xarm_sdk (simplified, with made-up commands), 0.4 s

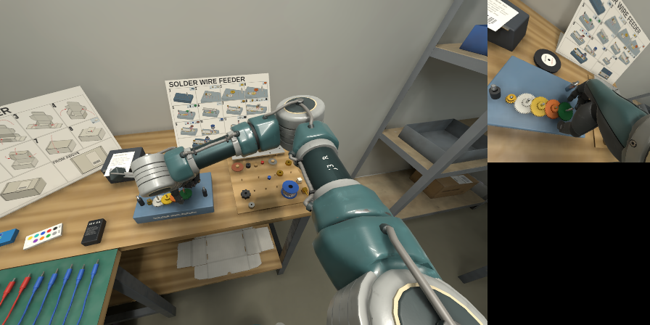R 530 -72 72, 0 0 -100, 81 -59 0, 31, tips 15 15 125, 15 78 125, 7 43 73, -10 40 64, -22 39 58. Base. Head -31 44. Camera 124 -45 552, 61 -37 -70, -52 -86 0
arm.set_servo_cartesian([529.9, -72.4, 72.4, 179.9, 0.1, 54.1])
arm.set_gripper_position(273)
arm.move_thumb(15.2, 15.0, 124.8)
arm.move_index(14.9, 78.1, 125.2)
arm.move_middle(6.6, 43.5, 73.2)
arm.move_ring(-9.6, 39.9, 64.0)
arm.move_little(-21.8, 39.2, 57.5)
base.move(0.0, 0.0, 0.0)
head.move(-31.1, 44.0)

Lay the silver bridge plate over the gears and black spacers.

arm.set_servo_cartesian([529.7, -72.0, 110.2, 179.8, 0.2, 54.1])
arm.set_gripper_position(277)
arm.move_thumb(15.2, 15.1, 124.8)
arm.move_index(14.9, 77.7, 125.2)
arm.move_middle(6.6, 43.7, 74.1)
arm.move_ring(-9.6, 39.9, 66.0)
arm.move_little(-20.7, 39.0, 59.0)
base.move(-0.1, -0.2, 0.0)
head.move(-31.0, 44.0)
